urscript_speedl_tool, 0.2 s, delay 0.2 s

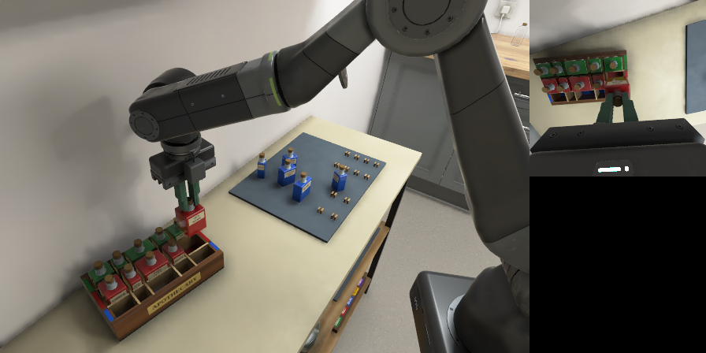R -133 466 519, 0 100 0, 71 0 70, 15. Base. Camera 638, 2 61 79, 100 -4 0

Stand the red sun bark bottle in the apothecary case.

speedl(in_tool([0.000, -0.002, 0.031, 0.00, 0.00, 0.00]), a=5)
rq_move(255)
set_base([0.000, 0.000, 0.00])
